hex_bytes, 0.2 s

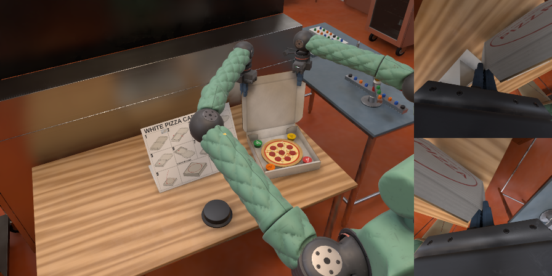R 387 921 1434, 2 100 -7, 49 6 87, 2. L 118 925 1373, 1 100 -6, 82 -5 -57, 3. Base. Camera 2023, -4 65 76, 100 6 0

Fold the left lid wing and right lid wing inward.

7FF7FA807801804813FFF7C38417F47C57D5722FFF800800800
